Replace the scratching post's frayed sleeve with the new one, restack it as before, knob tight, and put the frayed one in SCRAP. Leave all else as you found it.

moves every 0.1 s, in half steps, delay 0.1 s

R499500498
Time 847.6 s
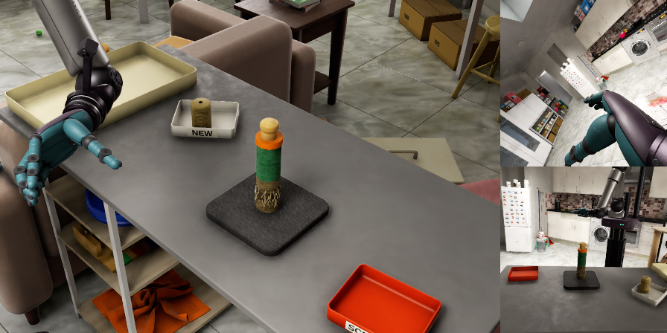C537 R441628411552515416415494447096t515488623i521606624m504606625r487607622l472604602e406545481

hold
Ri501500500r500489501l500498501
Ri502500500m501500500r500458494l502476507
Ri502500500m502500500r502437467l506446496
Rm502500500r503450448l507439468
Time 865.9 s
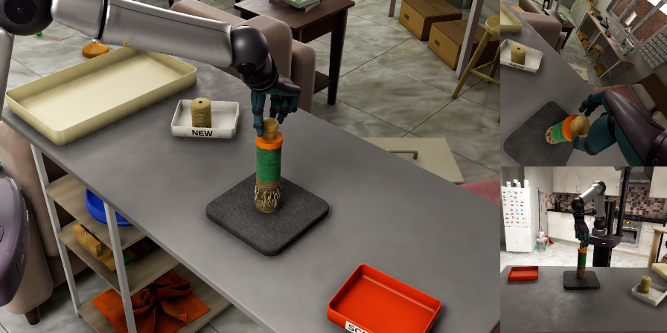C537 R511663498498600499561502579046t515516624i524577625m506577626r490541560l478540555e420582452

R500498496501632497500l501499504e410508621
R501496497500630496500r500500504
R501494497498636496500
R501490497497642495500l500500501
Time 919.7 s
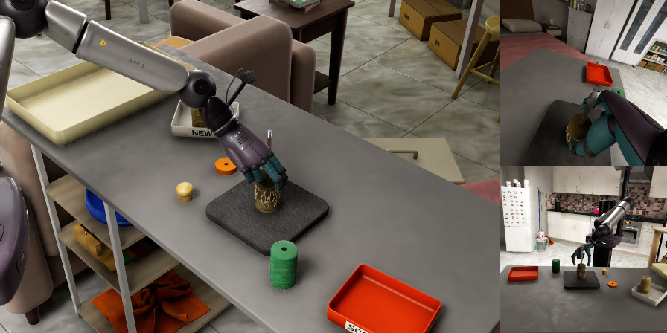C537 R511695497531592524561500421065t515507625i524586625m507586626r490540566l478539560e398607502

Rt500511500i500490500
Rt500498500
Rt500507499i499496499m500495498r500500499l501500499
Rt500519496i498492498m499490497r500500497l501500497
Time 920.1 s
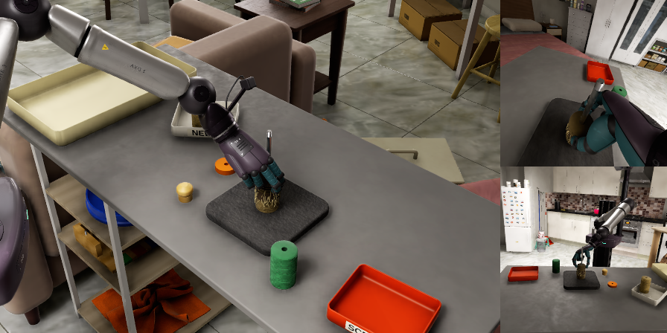C537 R511697497531592524561500421047t516513625i524575626m507576626r490540566l478539560e399608503

R497500499t501529493i498489497m499487496
Rt501527494r500500497l501500497
Rt501528493i499486497m500485496r500500497l501500498
R498492496t501527494l500500498
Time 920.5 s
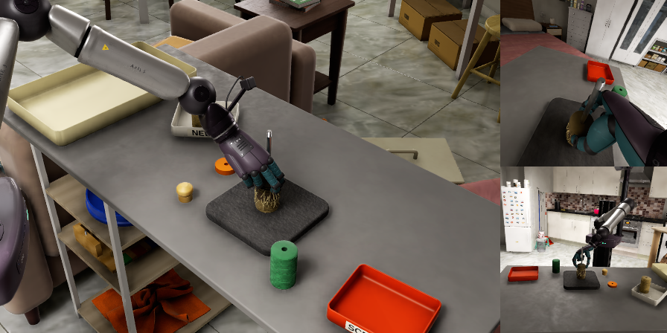C537 R511698497531592524561500421043t516516624i524575625m506575625r490540562l479539556e399608503

R498482496r500500497l500500498
R498462496
R499440498r500501497l500501498
R499422498
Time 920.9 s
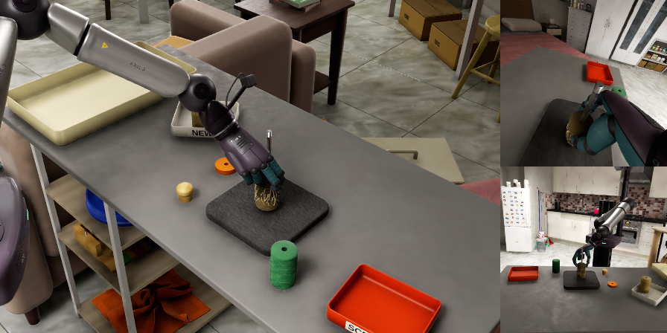C537 R511695497531592524561500421043t516516624i524574625m507575625r490540559l479539554e398607502

R499412498
R499406498t500528493r499501498l500501498
R498402496
R498402496
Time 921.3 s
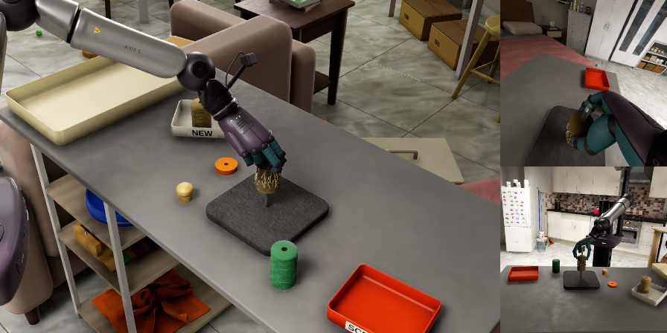C537 R511682497531592524561500421043t515516624i524574625m507575625r490541557l478541552e395601499

R498402496r500502499
R496404497
R497402499
R498404496
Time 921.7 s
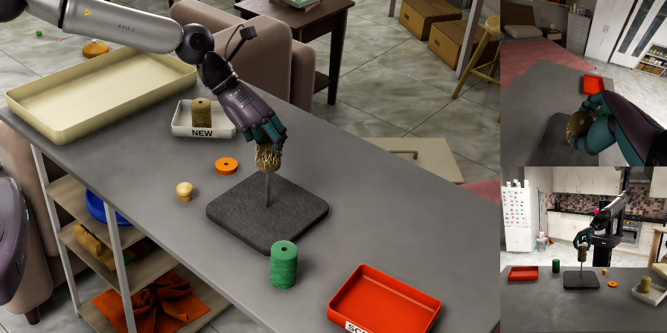C537 R511668497531592524561500421043t515516624i524574625m507575625r490543556l478541551e392595494

R499404498
R498404496
R499404498
R499402498
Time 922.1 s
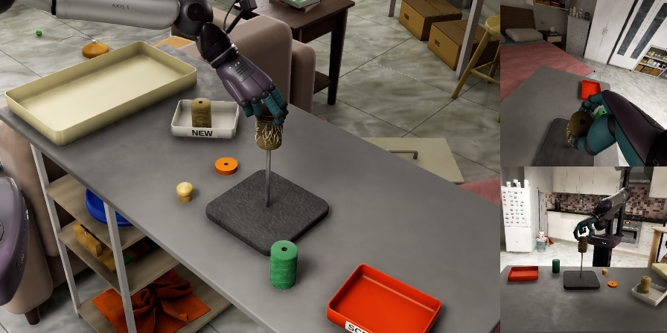C537 R511654497531592524561500421043t515516624i524574625m507575625r490543556l478541551e390591490

R503406492500504500500
R522420467500510500500t503528494l500501500
R546442435500516500500
R569466405500520500500
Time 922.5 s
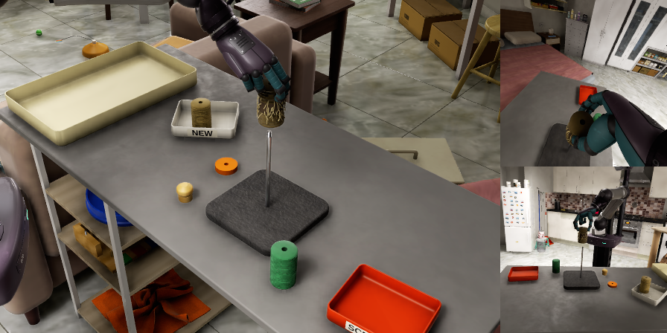C537 R513639494532592523558500419043t515516624i524574625m507575625r490543556l478542551e392588486

R581488388500520500500
R584510382500522500500
R586528381502522499500
R583546385502522499500
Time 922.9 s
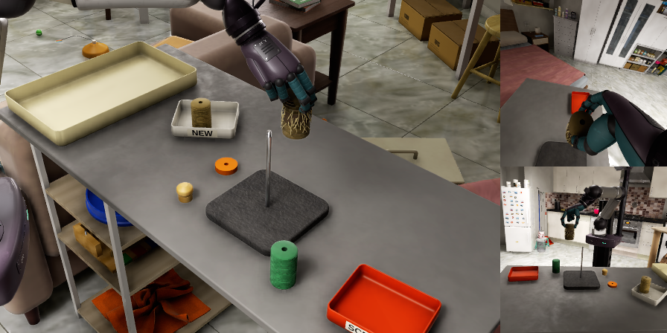C537 R525639479533592519550500413043t515516624i524574625m507575625r490543556l478542551e401589484

R582560387502522499500
R579572389499522498500
R576580393499524498500
R574584396499522498500
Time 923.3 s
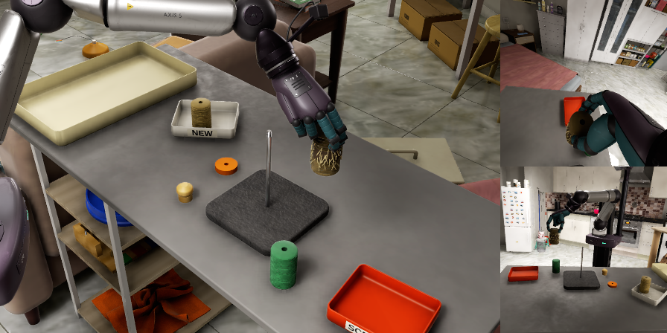C537 R537648462535592516540500408043t515516624i524574625m507575625r490543556l478542551e415595483

R573588399500522500500
R571590400500522500500
R571592400502522499500
R570594403502522499500
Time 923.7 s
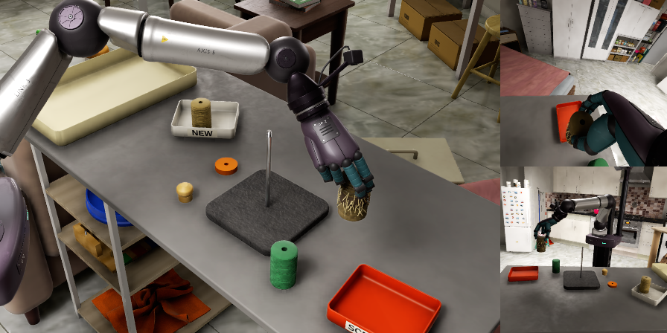C537 R549661447537592511529500404043t515516624i524574625m507575625r490543556l478542551e430605480

R568596404502522499500
R565602410500524500500
R557610418500524500500
R540622442499520498500
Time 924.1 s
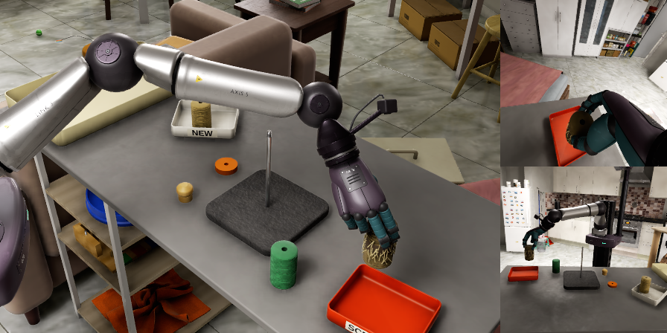C537 R561678431538592506515500401043t515516624i524574625m507575625r490543556l478542551e447621471

R522628464499516498500
R508618485e529582499
R499598494500506500500
R498570496
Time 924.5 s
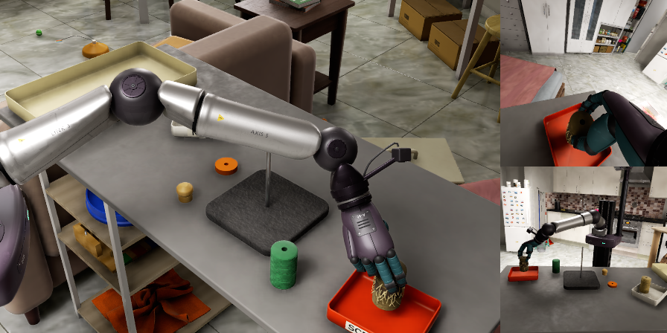C537 R564695427539592503509500400043t515516624i524574625m507575625r490543556l478542551e453631469

R497546499
R497524499
hold
hold
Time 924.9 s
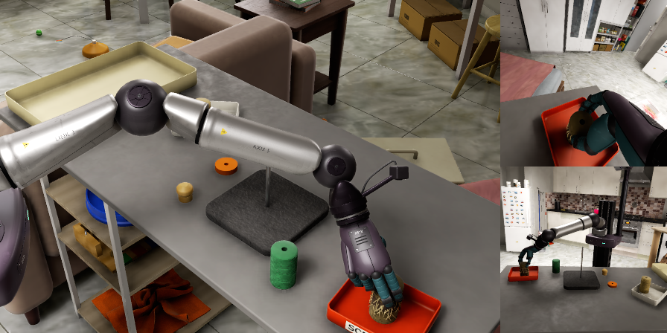C537 R564702427539592503508500400043t516516625i524574625m507575625r490543556l478542551e454637470

hold
Rt502522495i498490498m500489497
R499500498t500507499i499497499m500496499
R499496498t500499500i500501500m500501500
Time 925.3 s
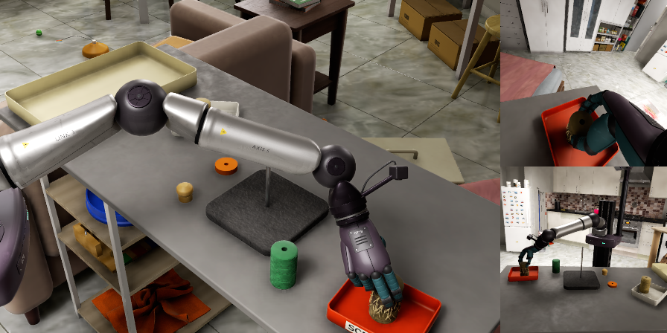C537 R564702427539592503508500400044t516516624i524574625m507575625r490543556l478542551e454637470

R498488496t499497500i500503500m500503500
R496468497t500496500i500505500m500505500
R496442500500496500500t499489500i500514500m500513500r500498504l501498503
R491412509500490500500t499492500i500511500m500510500l501497504
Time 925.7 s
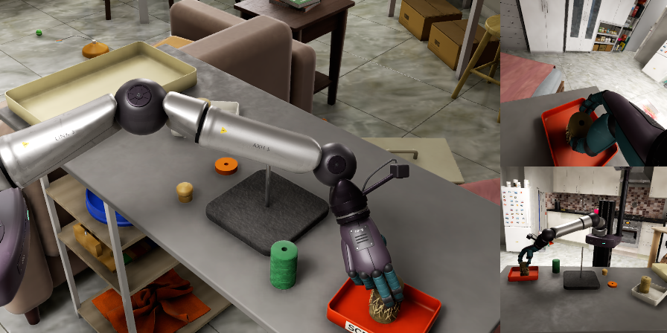C537 R564700427538592503508500400053t516511624i524579625m507579625r490543556l478542551e454637469

R483392524500484500500t499496500i500506500r500498507l500499504
R465390551500480500500r500500504l500499502
R448398580502478499500t500501500r500500504l500500502
R434414600500478500500r500500502
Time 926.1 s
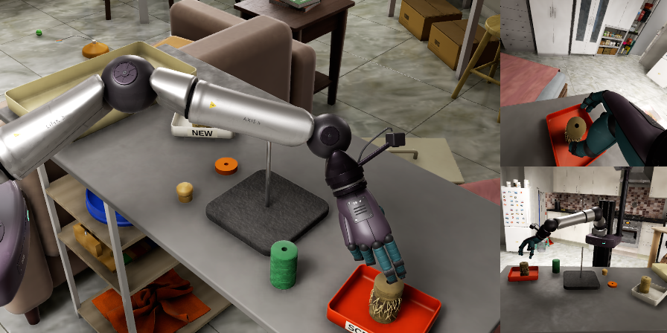C537 R561685431538592506516500401067t515505625i524588625m507588625r490541563l478540555e450626471

R426424611500478500500r500500502l501500502
R423432614500478500500r500500502
R421436615500478500500l500500502
R421438615500478500500r500499501l500500502e404446550
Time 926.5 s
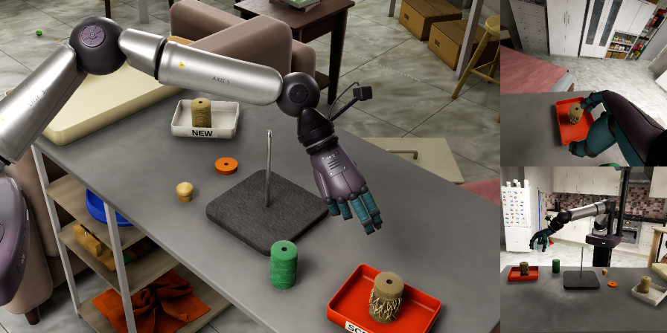C537 R551674449538592511527500404067t515506625i524588625m507588625r490541565l479539558e436613481

R422438617500478500500
R422440617500478500500
R422442617500478500500
R423446619500478500500
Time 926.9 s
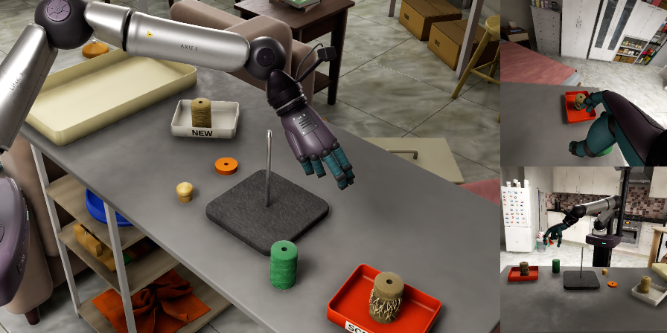C537 R539664467536592515538500408067t515506625i524588625m507588625r490540566l478539559e421605488

R421450620500478500500
R420456622501478502500
R418464623501478502500
R417474626501478502500
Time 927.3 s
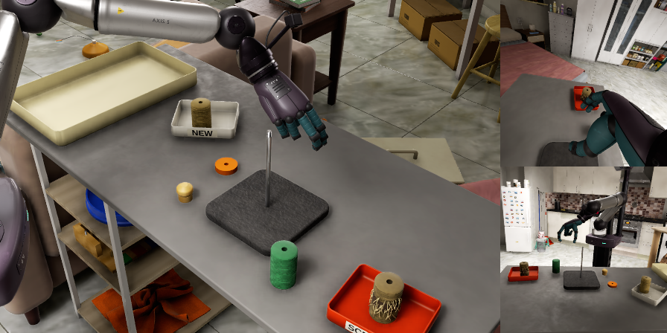C537 R527657486534592519549500413067t515506625i524587625m507588625r490540566l478539559e407599492

R417484626500478500500
R416496627500478500500
R415508625500478500500
R417520624500478500500
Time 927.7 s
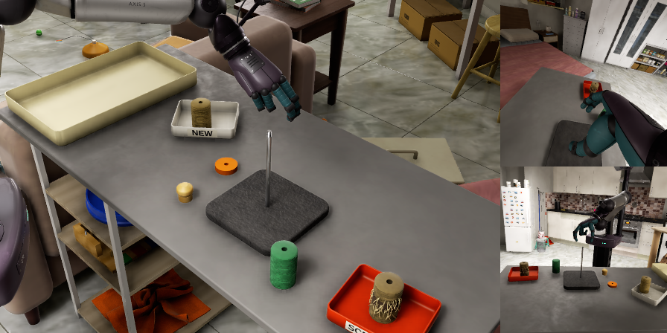C537 R513655508531592523560500420067t515506625i524587625m507588625r490540566l478539559e393596495

R418528623500478500500
R418536623500478500500
R420542622500478500500
R420548622503478501500
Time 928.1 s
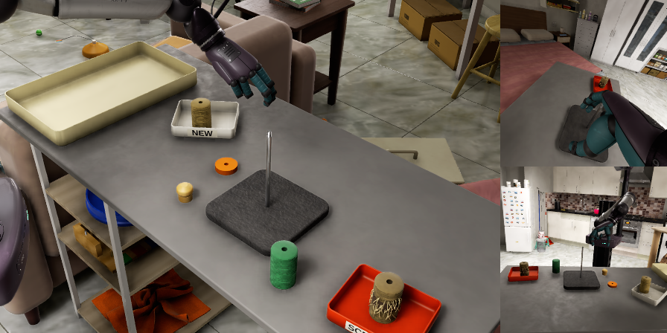C537 R501660527529592526568499427067t515506625i524587625m507588625r490540566l478539559e385599498

R421552620503478501500
R421554620503478501500
R422556617500478500500
R422556617500478500500
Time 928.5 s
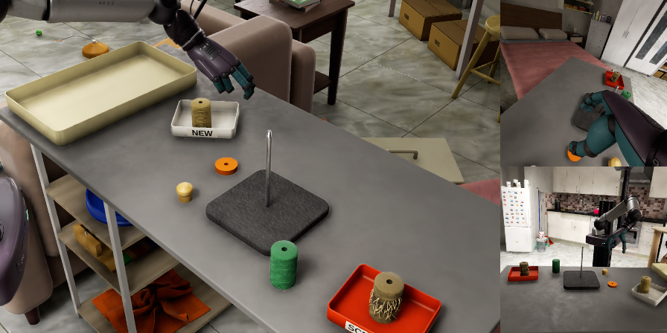C537 R491667544526592530575500434067t515506625i524587625m507588625r490540566l478539559e380602501

R422556617500478500500
R422556617500478500500
R422558617500476500500
R425564613500476500500e479560535
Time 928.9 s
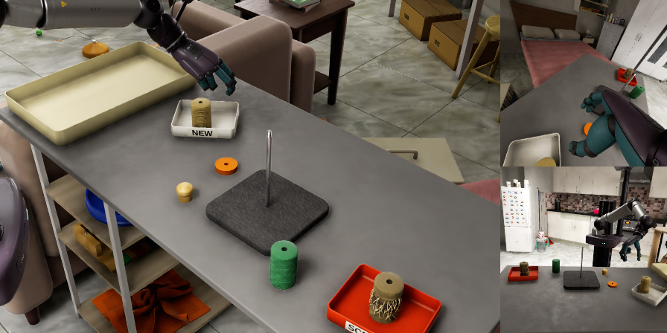C537 R479676563522592532582500443067t515506625i524587625m507588625r490540566l478539559e376608506

R431570604502476499500
R449576577502480499500
R468576547503484501500
R484560521
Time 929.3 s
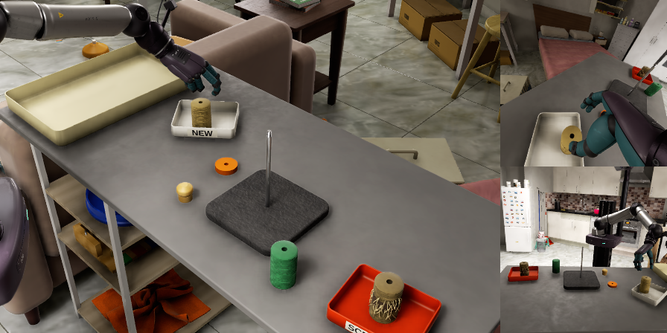C537 R470687578519592534588500453067t515506625i524587625m507588625r490540566l479539559e373617511

R492542506501494502500
R497524499
R497512499500498500500
R499502498
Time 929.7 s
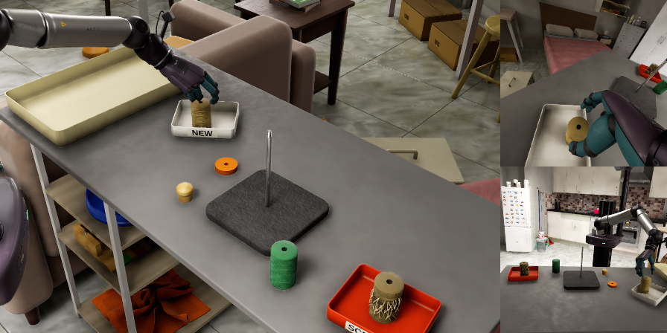C537 R468694580517592535590500456067t515506625i524587625m507588625r490540566l479539559e373620512

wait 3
R498498496
R498506496
R498522496
R498536496
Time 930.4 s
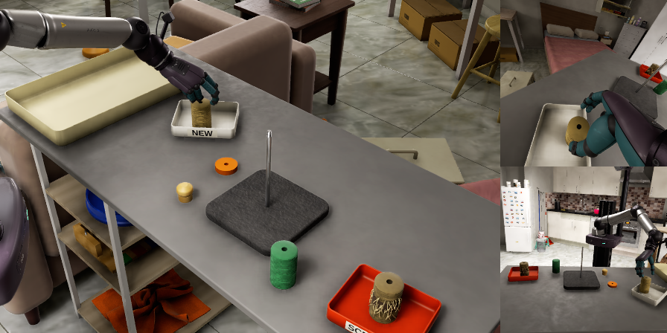C537 R468695580517592535590500457067t515506625i524587625m507588625r490540566l479539559e373621513

R501544497
R501540497t500511500i500487500m500488500
R501528497
Rt500511500i499488500m500488500
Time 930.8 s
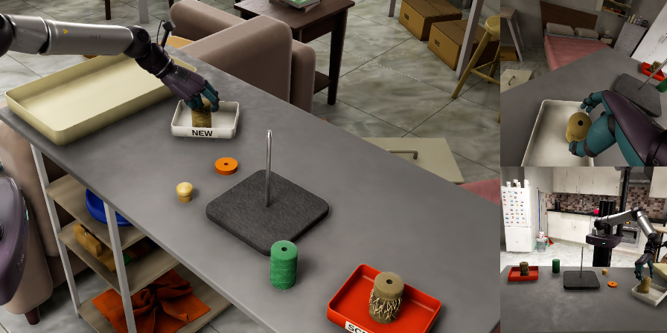C537 R468700580517592535590500457062t515508625i524584625m507585625r490540566l479539559e373624514

Rt500509500i499499500
Rt500503499i499498500m499498499
Rt500513498i499493499m499494498r500500498l500500498
Rt501523495i499487498m499489496r500500497
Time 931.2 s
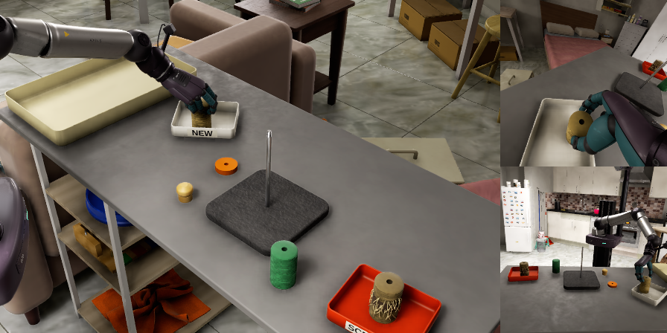C537 R468702580517592536590500457047t516515625i524577625m507576626r490540566l479539559e373625514

Rt501526494i499487497m500488496r500500497l501500497
Rt501528493i499485497m500486496r500500497
R499494498t501527494m500486497r500500497l501501498
R499484498r500500497l501501498
R499462498r500500497l500500498
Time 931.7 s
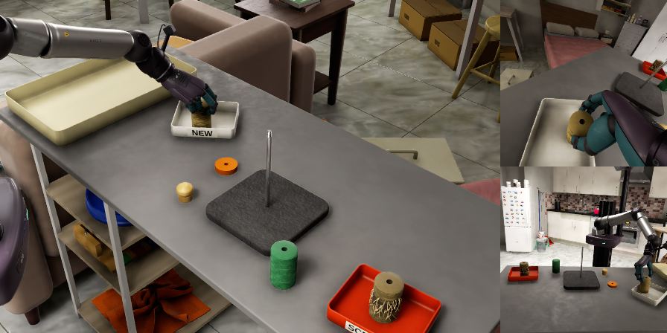C537 R468702580517592535590500457044t516516624i524575625m506575625r490540562l479540556e373625514

R499434498l500500498
R501406493500504500500r500501497l500500498
R505382482500508500500
R516376461500514500500l500501498
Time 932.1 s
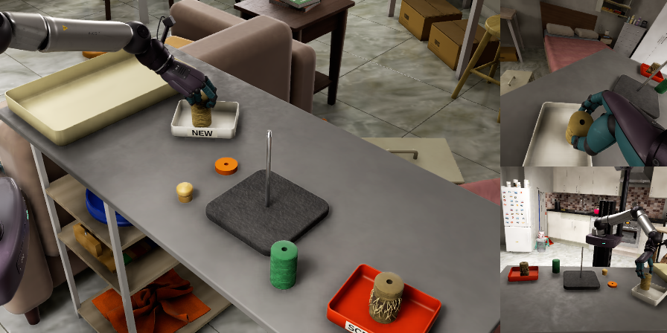C537 R469695580517592535590500457044t515516624i524574625m506575625r490540558l479540553e373621513

R531378436500516500500
R541390412500518500500r499501499
R549400397500518500500
R553406391500518500500
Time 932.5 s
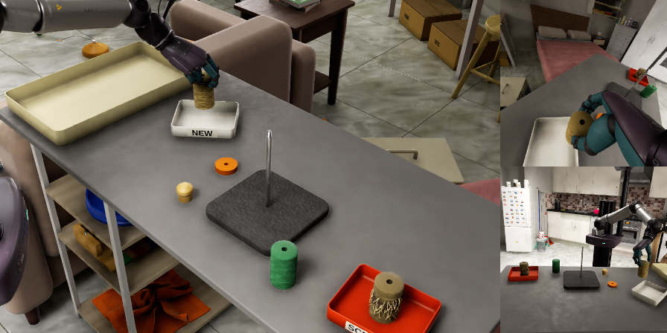C537 R472677572519592534587500450044t515516624i524574625m506575625r490541557l478541551e373611508

R557410387498516501500r500502499l500501500
R558412384498516501500
R557414382498516501500
R556416383500518500500
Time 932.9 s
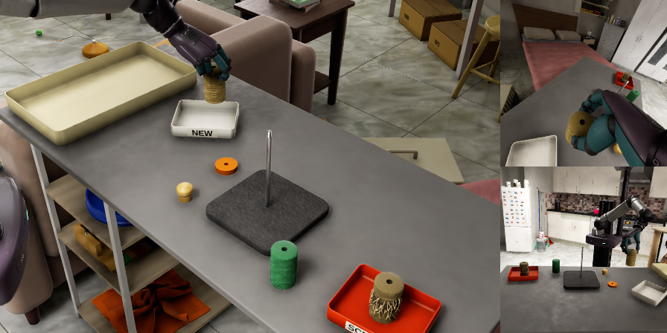C537 R481663556522592532582500442044t515516624i524574625m506575625r490543556l478542551e375602501

R557418380500518500500
R560422378500518500500
R561428376500518500500
R562438373500518500500e528472471
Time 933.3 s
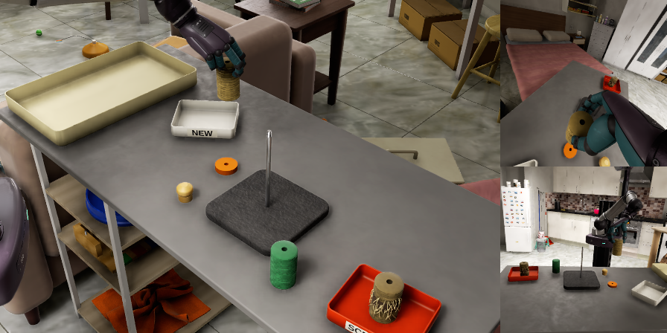C537 R490651538524592529576501435044t515516624i524574625m506575625r490543556l478542551e378594494

R563448370498518501500
R566462367498518501500
R566476367498518501500
R564490372499516498500
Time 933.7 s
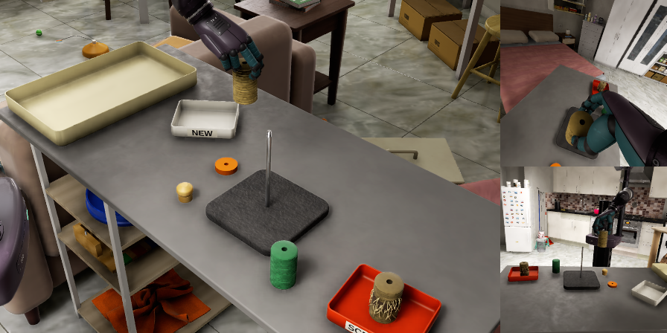C537 R500643519527593527570501428044t515516624i524574625m506575625r490543556l478542551e383590490

R553502387499516498500
R541514412499512498500
R526524440500510500500
R513526464500508500500
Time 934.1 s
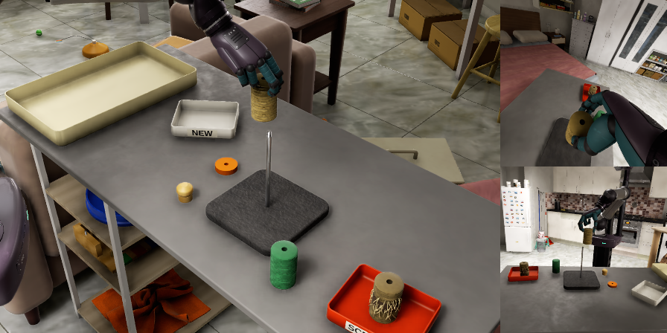C537 R509642501529593524564500423044t515516624i524574625m506575625r490543556l478542551e388588487

R506518481
hold
hold
hold
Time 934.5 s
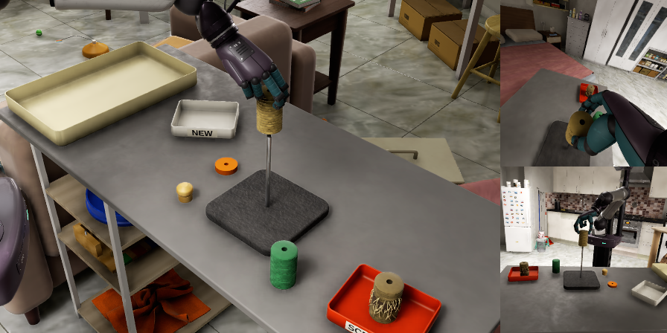C537 R511646497530593523561500421044t515516624i524574625m506575625r490543556l478542551e390589488

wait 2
R498500501501500502500
R498504501500500504500
R498508501
R499510498
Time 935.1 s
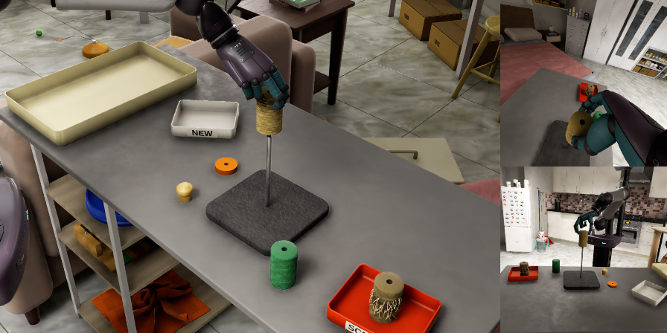C537 R511647497528593523561501421044t515516624i524574625m506575625r490543556l478542551e391589488

R499512498
R499512498
hold
hold
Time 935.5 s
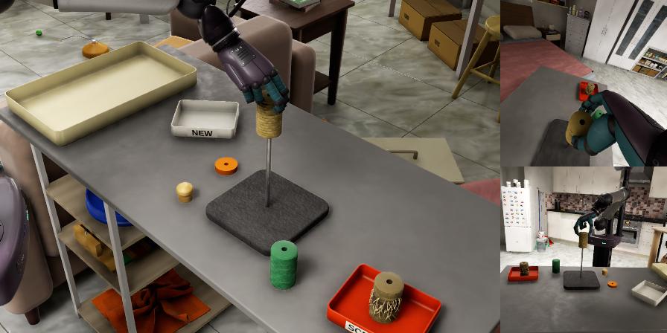C537 R511649497528593523561501421044t515516624i524574625m506575625r490543556l478542551e391590488

hold
hold
R498522496
R498548496
R496578497
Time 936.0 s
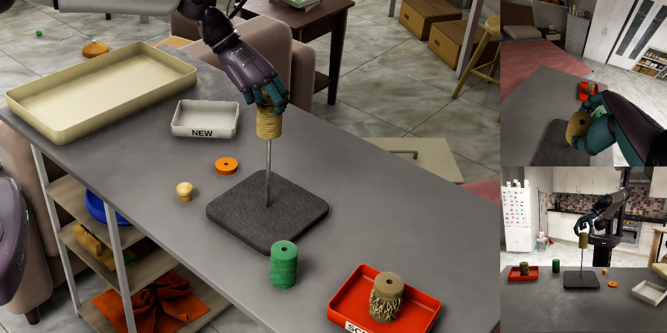C537 R511649497528593523561501421044t515516624i524574625m506575625r490543556l478542551e391590489

R496598497t500528493
R497622499
R499626498
R496616497
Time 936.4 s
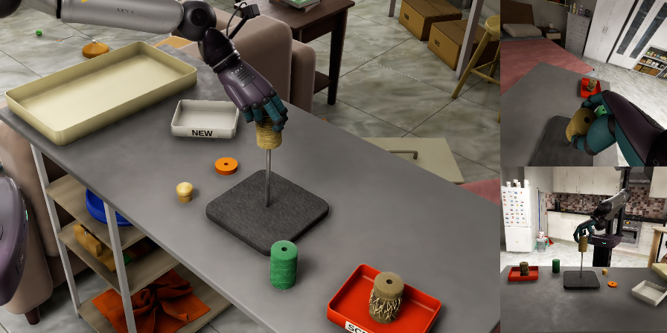C537 R511662497528593523561501421042t516517624i525573625m506575625r490543556l478542551e393593492

R493612495
R495612494
R495610494
R495604494
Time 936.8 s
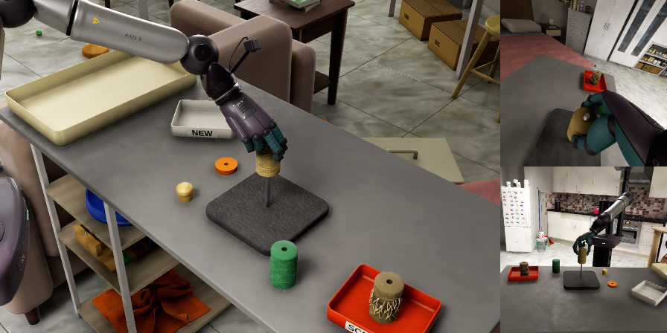C537 R512679498528593523561501421042t516517624i525573625m506576625r490543556l478542551e395600497

R495592494
R495572494t499526494m500485496
R496552496
R496532496
